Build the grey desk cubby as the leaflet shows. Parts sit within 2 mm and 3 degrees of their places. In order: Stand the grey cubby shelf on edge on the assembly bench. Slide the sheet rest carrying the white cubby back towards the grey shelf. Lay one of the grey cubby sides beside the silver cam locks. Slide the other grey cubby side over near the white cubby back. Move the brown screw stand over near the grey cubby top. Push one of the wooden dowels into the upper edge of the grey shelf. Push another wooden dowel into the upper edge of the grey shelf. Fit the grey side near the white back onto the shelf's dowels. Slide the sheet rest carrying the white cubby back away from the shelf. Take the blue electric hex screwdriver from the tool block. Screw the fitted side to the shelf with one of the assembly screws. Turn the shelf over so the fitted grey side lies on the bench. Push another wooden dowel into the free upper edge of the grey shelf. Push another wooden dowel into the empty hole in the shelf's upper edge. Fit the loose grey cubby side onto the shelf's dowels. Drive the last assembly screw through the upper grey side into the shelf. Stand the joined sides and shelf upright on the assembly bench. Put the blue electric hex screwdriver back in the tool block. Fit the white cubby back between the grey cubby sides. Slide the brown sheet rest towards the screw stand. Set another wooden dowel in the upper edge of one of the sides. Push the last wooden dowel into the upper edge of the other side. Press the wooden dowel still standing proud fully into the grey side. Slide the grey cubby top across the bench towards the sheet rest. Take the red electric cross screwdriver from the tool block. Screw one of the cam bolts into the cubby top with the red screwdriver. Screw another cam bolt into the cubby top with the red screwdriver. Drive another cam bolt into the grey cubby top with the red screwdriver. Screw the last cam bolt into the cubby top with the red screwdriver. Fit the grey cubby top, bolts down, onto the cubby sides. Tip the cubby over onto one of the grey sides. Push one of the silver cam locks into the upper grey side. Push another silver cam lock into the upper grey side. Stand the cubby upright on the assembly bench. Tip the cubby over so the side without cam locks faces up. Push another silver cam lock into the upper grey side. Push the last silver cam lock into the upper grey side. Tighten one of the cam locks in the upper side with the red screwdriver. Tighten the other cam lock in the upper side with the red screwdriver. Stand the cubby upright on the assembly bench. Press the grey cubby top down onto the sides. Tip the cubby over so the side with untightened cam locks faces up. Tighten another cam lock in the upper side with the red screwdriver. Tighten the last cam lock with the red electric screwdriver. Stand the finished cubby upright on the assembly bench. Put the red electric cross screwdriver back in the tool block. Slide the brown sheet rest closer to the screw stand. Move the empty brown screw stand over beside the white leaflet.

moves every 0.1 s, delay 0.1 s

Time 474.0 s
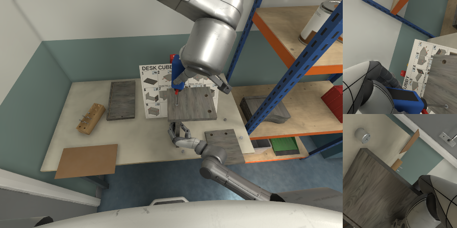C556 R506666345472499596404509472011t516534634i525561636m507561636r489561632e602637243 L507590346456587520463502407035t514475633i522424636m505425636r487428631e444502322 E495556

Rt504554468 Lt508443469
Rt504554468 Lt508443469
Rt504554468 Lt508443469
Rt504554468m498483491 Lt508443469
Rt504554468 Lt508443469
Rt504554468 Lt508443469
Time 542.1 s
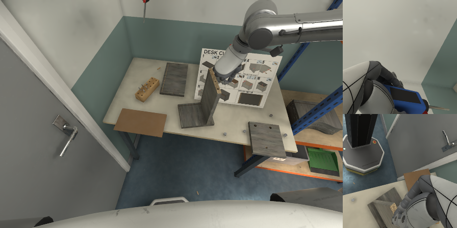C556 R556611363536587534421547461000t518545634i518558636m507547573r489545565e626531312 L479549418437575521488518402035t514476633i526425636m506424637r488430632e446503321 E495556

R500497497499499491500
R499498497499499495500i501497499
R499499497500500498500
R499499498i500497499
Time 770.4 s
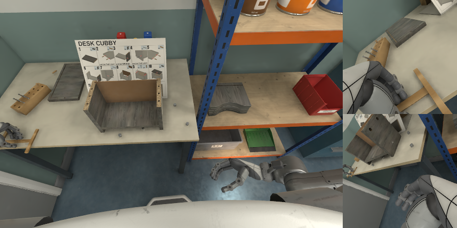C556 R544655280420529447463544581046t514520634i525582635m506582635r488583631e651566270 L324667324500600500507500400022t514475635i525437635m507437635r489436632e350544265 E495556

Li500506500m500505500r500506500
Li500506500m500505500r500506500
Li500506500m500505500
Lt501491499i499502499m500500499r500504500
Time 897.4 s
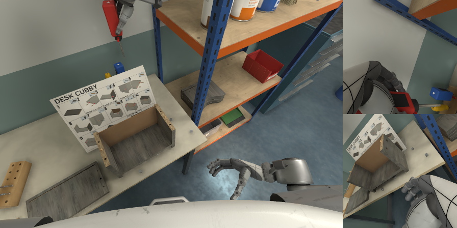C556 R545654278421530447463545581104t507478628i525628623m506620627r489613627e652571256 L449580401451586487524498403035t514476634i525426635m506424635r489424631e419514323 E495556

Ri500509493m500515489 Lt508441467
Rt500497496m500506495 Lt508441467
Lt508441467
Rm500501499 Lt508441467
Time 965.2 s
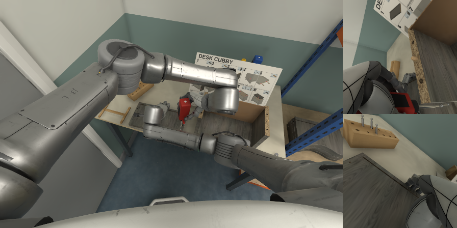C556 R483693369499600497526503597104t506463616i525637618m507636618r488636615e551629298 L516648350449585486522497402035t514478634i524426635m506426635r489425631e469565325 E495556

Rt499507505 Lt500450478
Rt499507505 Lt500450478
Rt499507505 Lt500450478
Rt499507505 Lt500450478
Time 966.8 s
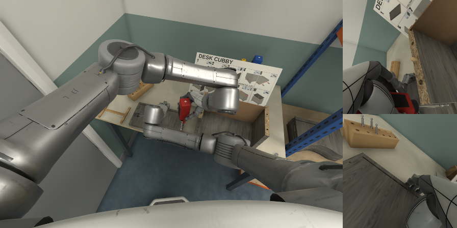C556 R483693369499600497526503597104t506463616i525637618m507636618r488636615e551629298 L516649350449585486522497402035t514477634i524426635m506425635r489425631e470565325 E495556

Rt499507505 L501500499t499450478
Rt499507505 Lt499450478
Rt499507505 Lt499450478
Rt499507505 Lt499450478
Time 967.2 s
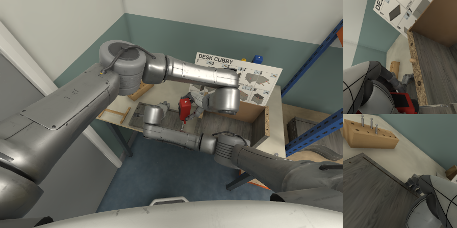C556 R483693369499600497526503597104t506463616i525637618m507636618r488636615e551629298 L517649350450585486522497402035t514477634i524426635m506425635r489425631e470565325 E495556

Rt499507505 Lt499450478
Rt499507505 Lt499450478
Rt499507505 Lt499450478
Rt499507505 Lt499450478
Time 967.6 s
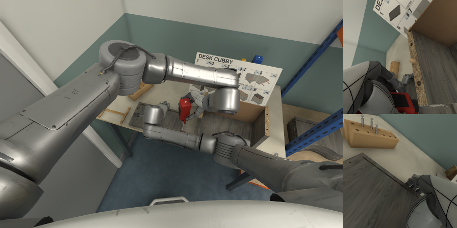C556 R483693369499600497526503597104t506463616i525637618m507636618r488636615e551629298 L517649350450585486522497402035t514477634i524426635m506425635r489425631e470565325 E495556

Rt499507505 Lt499450478
Rt499507505 Lt499450478
Rt499507505 Lt499450478
Rt499507505 Lt499450478
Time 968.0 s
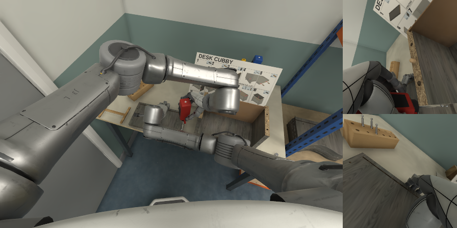C556 R483693369499600497526503597104t506463616i525637618m507636618r488636615e551629298 L517649350450585486522497402035t514477634i524426635m506425635r489425631e470565325 E495556

Rt499507505 Lt499450478
Rt499507505 Lt499450478
Rt499507505 Lt499450478r501507498
Rt499507505 Lt499450478
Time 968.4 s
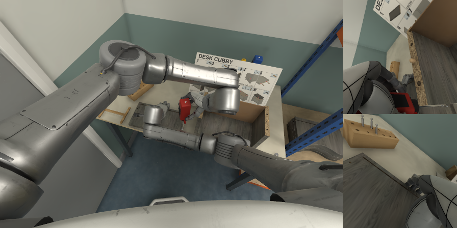C556 R483693369499600497526503597104t506463616i525637618m507636618r488636615e551629298 L517649350450585486522497402035t514477634i524426635m506425635r489425631e470565325 E495556

Rt499507505 Lt499450478
Rt499507505 Lt499450478
Rt499507505 Lt499450478
Rt499507505 Lt499450478
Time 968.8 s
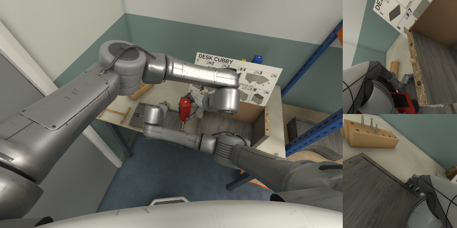C556 R483693369499600497526503597104t506463616i525637618m507636618r488636615e551629298 L517649350450585486522497402035t514477634i525426635m506425635r490425631e470565325 E495556

Rt499507505 Lt499450478
Rt499507505 Lt499450478
Rt499507505 Lt499450478
Rt499507505 Lt499450478
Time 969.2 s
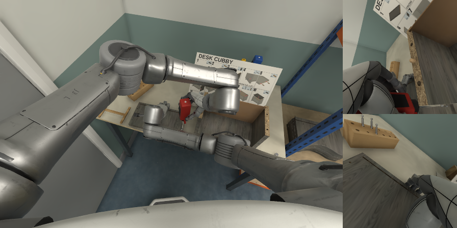C556 R483693369499600497526503597104t506463616i525637618m507636618r488636615e551629298 L517649350450585486522497402035t514477634i525426635m506425635r490425631e470565325 E495556

Rt499507505 Lt499450478
Rt499507505 Lt499450478
Rt499507505 Lt499450478
Rt499507505 Lt499450478
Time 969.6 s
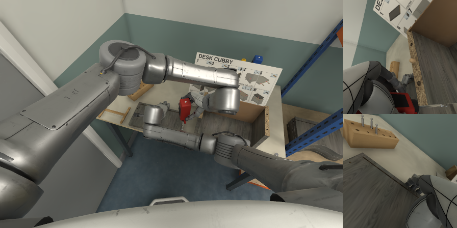C556 R483693369499600497526503597104t506463616i525637618m507636618r488636615e551629298 L517649350450585486522497402035t514477634i525426635m506425635r490425631e470565325 E495556

Rt499507505 Lt499450478
Rt499507505 Lt499450478
Rt499507505 Lt499450478
Rt499507505 Lt499450478
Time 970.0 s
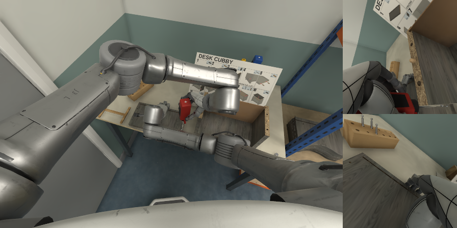C556 R483693369499600497526503597104t506463616i525637618m507636618r488636615e551629298 L517649350450585486522497402035t514477634i525426635m506425635r490425631e470565325 E495556

Rt499507505 Lt499450478
Rt499507505 Lt499450478
Rt499507505 Lt499450478
Rt499507505 Lt499450478
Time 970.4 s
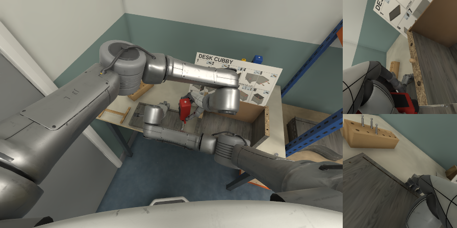C556 R483693369499600497526503597104t506463616i525637618m507636618r488636615e551629298 L517649350450585486522497402035t514477634i525426635m506425635r490425631e470565325 E495556

Rt499507505 Lt499450478
Rt499507505 Lt499450478
Rt499507505 Lt499450478
Rt499507505 Lt499450478
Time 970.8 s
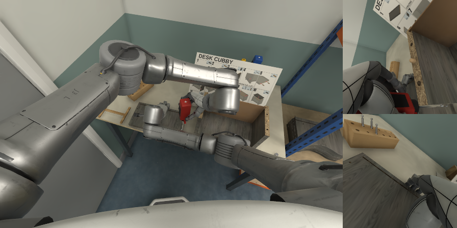C556 R483693369499600497526503597104t506463616i525637618m507636618r488636615e551629298 L517649350450585486522497402035t514477634i525426635m506425635r490425631e470565325 E495556

Rt499507505 Lt499450478
Rt499507505 Lt499450478
Rt499507505 Lt499450478r500506498
Rt499507505 Lt499450478
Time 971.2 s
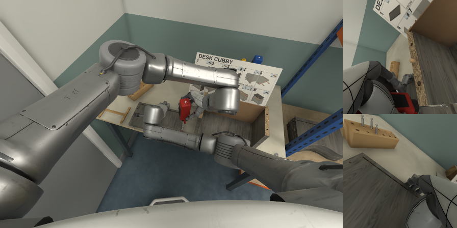C556 R483693369499600497526503597104t506463616i525637618m507636618r488636615e551629298 L517649350450585486522497402035t514477634i525426635m506425635r490425631e470565325 E495556

Rt499507505 Lt499450478
Rt499507505 Lt499450478
Rt499507505 Lt499450478
Rt499507505 Lt499450478
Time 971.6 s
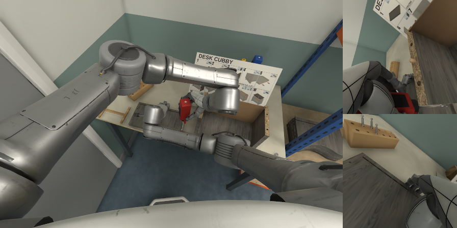C556 R483693369499600497526503597104t506463616i525637618m507636618r488636615e551629298 L517649350450585486522497402035t514477634i525426635m506425635r490425631e470565325 E495556

Rt499507505 L498499499t498450478
Rt499507505 L497499499t498450478
Rt499507505 L497499499t498450478
Rt499508505 Lt498450478
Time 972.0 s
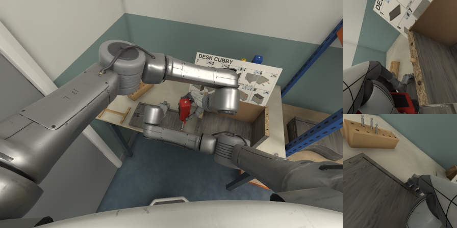C556 R483693369499600497526503597104t506463616i525637618m507636618r488636615e551629298 L516649350450585486522497402035t514477634i525426635m506425635r490425631e470565325 E495556

Rt499507505 L498499499t498450478
Rt499507505 Lt498450478
Rt499507505 Lt498450478
Rt499507505r499498501 Lt498450478
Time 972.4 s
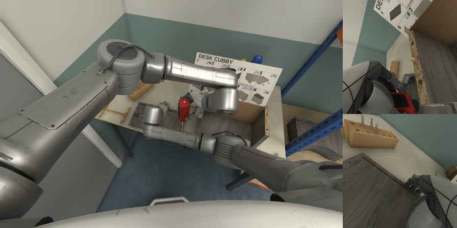C556 R483693369499600497526503597104t506463616i525637618m507636618r488636615e551629298 L516649350450585486522497402035t514477634i525426635m506425635r490425631e469565325 E495556

Rt499507505 Lt498450478
Rt499507505 Lt498450478
Rt499507505r500499501 Lt498450478i498527490
Rt499507505 L499499499t498450478
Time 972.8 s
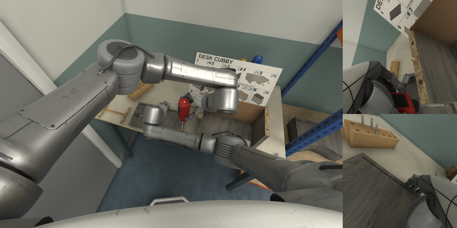C556 R483693369499600497525503597104t506463616i525637618m507636618r488636615e551629298 L516649350450585486522497402035t514477634i525426635m506425635r490425631e469565325 E495556

Rt499507505r500498501 L498499499t498450478
Rt499507505 Lt498450478r499506499
Rt499507505 L498499499t498450478i495526490e497505500
Rt499507505 L498499499t499450478e497505500
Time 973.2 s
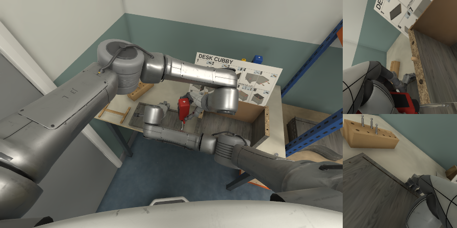C556 R483693369499600497525503597104t506463616i525637618m507636618r488636616e551629298 L516649350450585486522497402035t514477634i527427635m507425635r490424631e469565325 E495556

Rt499507505 L497499498t499450478e499503500
Rt499507505 Lt499450478r500507498
Rt499508505 Lt499450478i496527490
Rt499507505 Lt499450478
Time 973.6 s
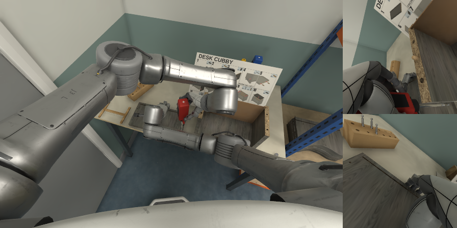C556 R483693369499600497525503597104t506463616i525637618m507636618r488636615e551629298 L515649350450585486522497402035t514477634i526426635m506425635r489424631e468566325 E495556

Rt499507505 Lt499450478
Rt499507505 Lt499450478i497528489
Rt499507505r501498501 Lt499450478r500506499
Rt499507505 L499500499t499450478
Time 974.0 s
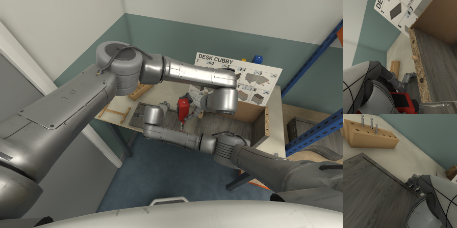C556 R483693369499600497525503597104t506463616i525637618m507636618r488636615e551629298 L515649350450585486522497402036t514477634i524426635m506425635r489425631e468566325 E495556

Rt499507505 L500502499t499450478
Rt499507505 Lt499450478
Rt499507505 L499503499t498450478
Rt499507505 Lt498450478
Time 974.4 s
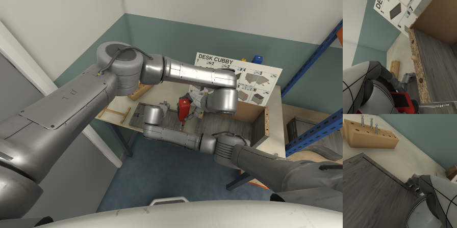C556 R483693369499600497526503597104t506463616i525637618m507636618r489636615e551629298 L515649350449585486522497402036t514477634i524426635m506425635r489425631e469566325 E495556

Rt499507505 L499503499t498450478
Rt499507505 Lt498450478
Rt499507505 Lt498450478
Rt499507505r500498501 L499503499t498450478
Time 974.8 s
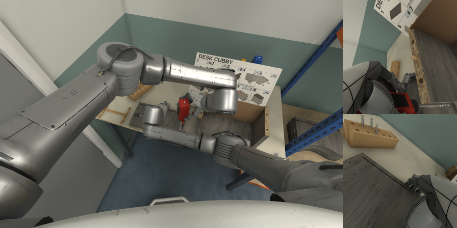C556 R483694369499600497526503597104t506463616i525637618m507636618r489636615e551629298 L515649350449585486522497402035t514477634i524426635m506425635r489425631e469567325 E495556

Rt499507505 Lt498450478
Rt499507505 Lt498450478
Rt499507505 Lt498450478
Rt499507505 Lt498450478
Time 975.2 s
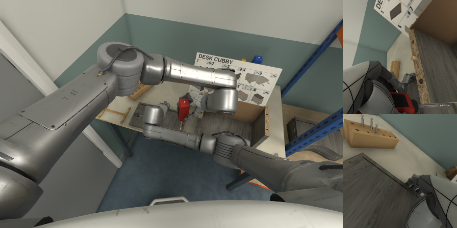C556 R483693369499600497526503597104t506463616i525637618m507636618r489636615e551629298 L515649350449585486522498402035t514477634i524426635m506425635r489425631e469567325 E495556

Rt499507505 Lt498450478
Rt499507505 Lt498450478
Rt499507505 Lt498450478
Rt499507505 Lt498450478
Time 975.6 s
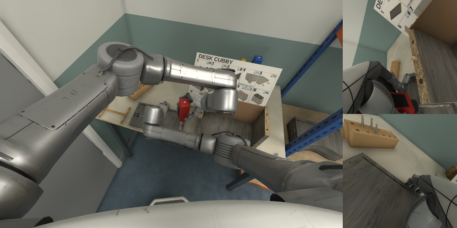C556 R483693369499600497526503597104t506463616i525637618m507636618r488636615e551629298 L515649350449585486522498402035t514477634i524426635m506425635r489425631e469567325 E495556

Rt499507505 Lt497450478
Rt499507505 Lt497450478
Rt499507505 Lt497450478
Rt499507505 Lt497450478
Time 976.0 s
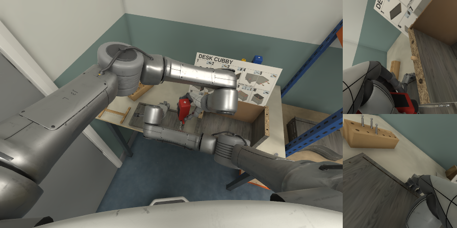C556 R483693369499600497526503597104t506463616i525637618m507636618r488636615e551629298 L515649350449585487522498402035t514477634i524426635m506425635r489425631e469567325 E495556

Rt499507505 Lt497450478
Rt499507505 Lt497450478
Rt499507505 Lt497450478
Rt499507505 Lt497450478
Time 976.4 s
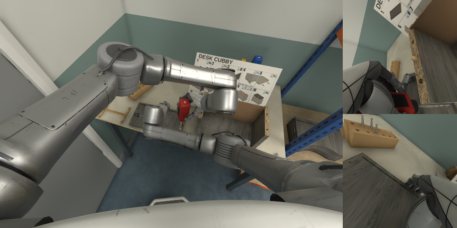C556 R483693369499600497526503597104t506463616i525637618m507636618r488636615e551629298 L515649350449585487522498402035t514477634i524426635m506425635r489425631e469567325 E495556

Rt499507505 Lt497450478
Rt499507505 Lt497450478
Rt499507505 Lt497450478
Rt499507505 Lt497450478
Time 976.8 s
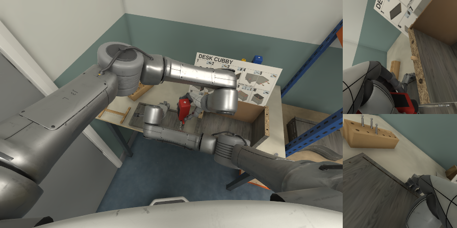C556 R483693369499600497526503597104t506463616i525637618m507636618r488636615e551629298 L515649350449585487522498402035t514477634i524426635m506425635r489425631e469567325 E495556

Rt499507505 Lt496450478
Rt499507505 Lt496450478
Rt499507505 Lt496450478
Rt499507505 Lt496450478
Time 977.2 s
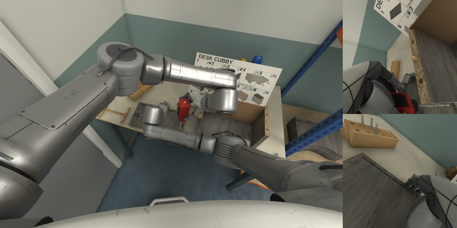C556 R483693369499600497526503597104t506463616i525637618m507636618r488636615e551629298 L515649350449585487522498402035t514477634i524426635m506425635r489425631e469567325 E495556

Rt499507505 Lt496450478
Rt499507505 Lt496450478
Rt499507505 Lt496450478
Rt499507505 Lt496450478
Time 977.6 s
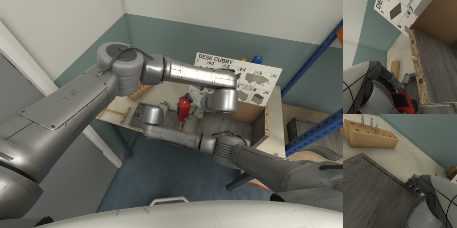C556 R483693369499600497526503597104t506463616i525637618m507636618r488636615e551629298 L515649350449585487522498402035t514477634i524426635m506425635r489425631e469567325 E495556

Rt499507505 Lt496450478
Rt499507505 Lt496450478i499528489
Rt499507505 Lt496450478
Rt499507505 Lt496450478
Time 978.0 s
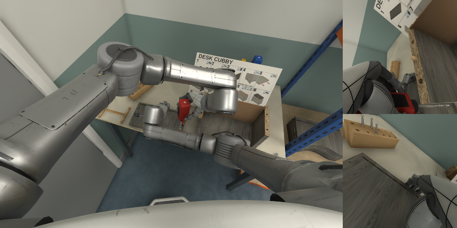C556 R483693369499600497526503597104t506463616i525637618m507636618r488636615e551629298 L515649350449585487522498402035t514477634i524426635m506425635r489425631e469567325 E495556

Rt499507505 Lt496450478i496526490
Rt499507505 Lt496450478
Rt499507505 Lt496450478
Rt499507505 Lt496449478
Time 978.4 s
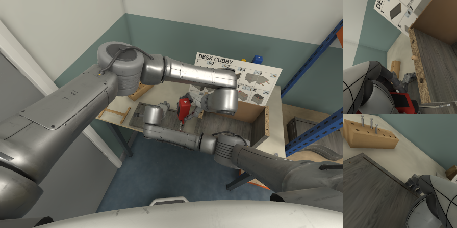C556 R483694369499600497526503597104t506463616i525637618m507636618r488636615e551629298 L515649350449585486522497402035t514478634i526427635m506426635r489425631e469566325 E495556

Rt499507505 Lt496449478
Rt499507505 Lt496449478
Rt499507505 Lt496449478
Rt499507505 L500505499t496449478
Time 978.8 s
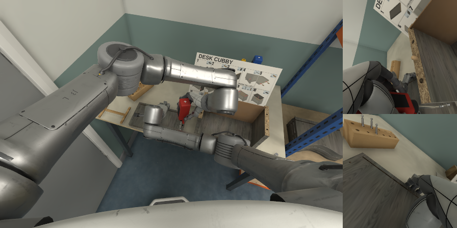C556 R483693369499600497526503597104t506463616i525637618m507636618r488636615e551629298 L515649350449585486522497402035t514478634i526427635m506426635r489425631e469566325 E495556

Rt499507505 Lt496449478m500513496
Rt499507505 Lt496450478
Rt499507505 L500505498t496449478
Rt499507505 Lt496449478
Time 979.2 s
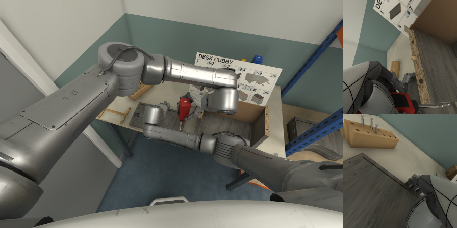C556 R483693369499600497526503597104t506463616i525637618m507636618r488636615e551629298 L515649350449585486522497402035t514478634i526427635m506426635r489425631e469566325 E495556

Rt499507505 Lt496449478
Rt499507505 Lt496449478
Rt499507505 Lt496449478
Rt499507505 Lt496449478
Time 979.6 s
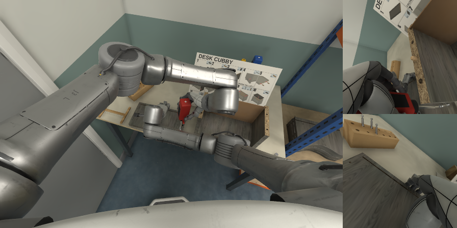C556 R483693369499600497526503597104t506463616i525637618m507636618r488636615e551629298 L515649350448584486522497402035t514478634i526427635m506426635r489425631e470566325 E495556

Rt499507505 Lt496449478
Rt499507505 Lt496449478
Rt499507505 Lt496449478
Rt499507505 Lt496449478
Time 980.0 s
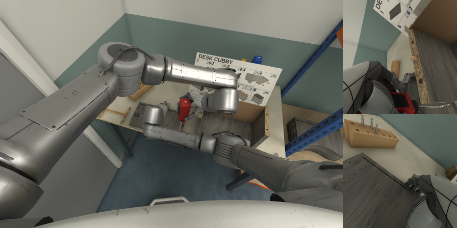C556 R483693369499600497526503597104t506463616i525637618m507636618r488636615e551629298 L516649350448584486522497402035t514478634i526427635m506426635r489425631e470566325 E495556

Rt499507505 Lt496449478
Rt499507505 Lt497449478
Rt499507505 Lt497449478
Rt499507505 Lt497449478i496527490
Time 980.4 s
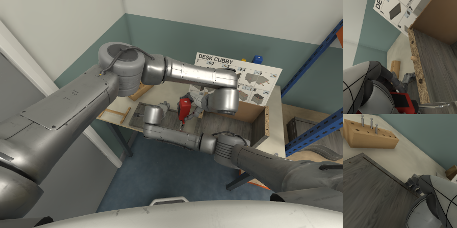C556 R483693369499600497526503597104t506463616i525637618m507636618r488636615e551629298 L516649350448584486522497402035t514478634i526427635m506426635r489425631e470566325 E495556

Rt499507505 Lt497449478
Rt499507505 Lt497449478
Rt499507505 Lt497449478
Rt499507505 Lt497449478i498527489
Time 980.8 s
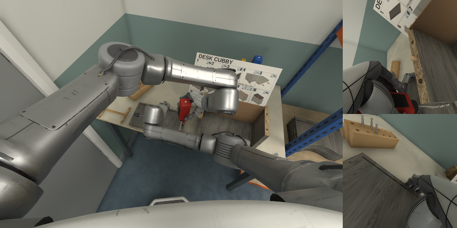C556 R483693369499600497526503597104t506463616i525637618m507636618r488636615e551629298 L516649350449585486522497402036t514478634i525426635m506426635r489425631e469566325 E495556

Rt499507505 Lt497449478
Rt499507505 L500505499t497449478
Rt499507505 Lt496450478i496526490
Rt499507505 L501505498t497449478
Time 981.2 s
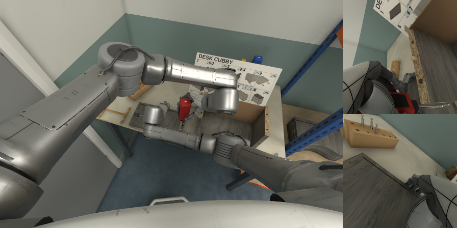C556 R483693369499600497526503597104t506463616i525637618m507636618r488636615e551629298 L516649350448584486522497402035t514478634i527427635m507426635r489425631e470566325 E495556

Rt499507505 L501505498500500498500t497449478
Rt499507505 Lt497449478
Rt499507505 L501505499t497449478
Rt499507505 Lt497449478
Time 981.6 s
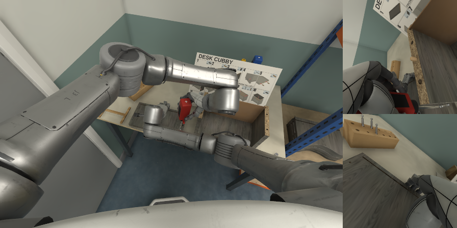C556 R483693369499600497526503597104t506463616i525637618m507636618r488636615e551629298 L516649350448584486522497403035t514478634i526427635m507426635r489425631e470567325 E495556

Rt499507505 Lt497450478
Rt499507505 L501504498t497449478i496527490r501505499
Rt499507505 Lt497449478
Rt499507505 Lt497449477
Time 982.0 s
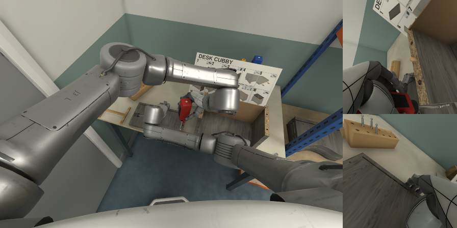C556 R483693369499600497526503597104t506463616i525637618m507636618r488636615e551629298 L516649350448584486522497403035t514478634i526427635m507426635r489425631e471567325 E495556

Rt499507505 Lt497449478i497527489r500505499
Rt499507505 L500504499t497449478
Rt499507505 Lt497449478
Rt499507505 Lt497449477
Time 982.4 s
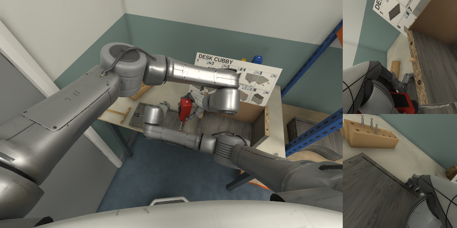C556 R483693369499600497526503597104t506463616i525637618m507636618r488636615e551629298 L516649350448584486522497403036t514478634i525427635m506426635r490425631e471567325 E495556

Rt499507505 Lt497449477
Rt499507505 Lt497449477
Rt499507505 Lt497449478
Rt499507505 Lt497450478
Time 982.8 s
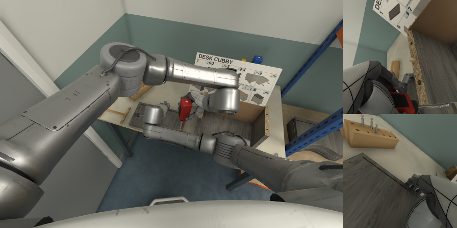C556 R483693369499600497526503597104t506463616i525637618m507636618r488636615e551629298 L516649350448584486522497403035t514478634i525427635m506426635r490425631e471567325 E495556

Rt499507505 Lt497449478
Rt499507505 Lt497449477
Rt499507505 Lt497449477
Rt499507505 L501504499t497449477
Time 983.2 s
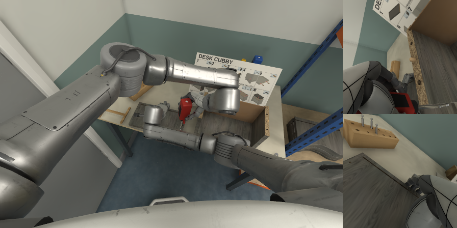C556 R483693369499600497526503597104t506463616i525637618m507636618r488636615e551629298 L516649350448584486522497403036t514478634i525427635m506426635r490425631e471567325 E495556

Rt499507505 Lt497449477
Rt499507505 Lt497450478
Rt499507505 L501504499t497450478
Rt499507505 Lt497449478
